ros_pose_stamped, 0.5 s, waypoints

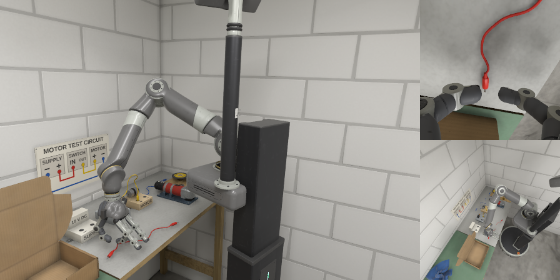R 296 415 915, -10 6 -99, -86 -51 5, 22, tips 0 -24 158, 30 125 157, 0 22 160, -30 125 157. Base. Camera -651 848 1561, 69 -69 -22, -71 -71 3
pose: {position: {x: 0.2957, y: 0.4146, z: 0.9149}, orientation: {x: -0.866, y: 0.497, z: 0.057, w: 0.002}}
gripper: {position: 0.0222}
thumb: {thumb_x: 0.0000, thumb_y: -0.0238, thumb_z: 0.1579}
index: {index_x: 0.0303, index_y: 0.1249, index_z: 0.1567}
middle: {middle_x: 0.0000, middle_y: 0.0217, middle_z: 0.1600}
ring: {ring_x: -0.0303, ring_y: 0.1251, ring_z: 0.1566}
base: {forward: 0.0000, left: 0.0000, turn_left: 0.000}

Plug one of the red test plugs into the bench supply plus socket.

pose: {position: {x: 0.2991, y: 0.4167, z: 0.8625}, orientation: {x: -0.872, y: 0.486, z: 0.060, w: 0.007}}
gripper: {position: 0.0220}
thumb: {thumb_x: 0.0000, thumb_y: -0.0244, thumb_z: 0.1581}
index: {index_x: 0.0303, index_y: 0.1248, index_z: 0.1568}
middle: {middle_x: 0.0000, middle_y: 0.0219, middle_z: 0.1602}
ring: {ring_x: -0.0303, ring_y: 0.1257, ring_z: 0.1561}
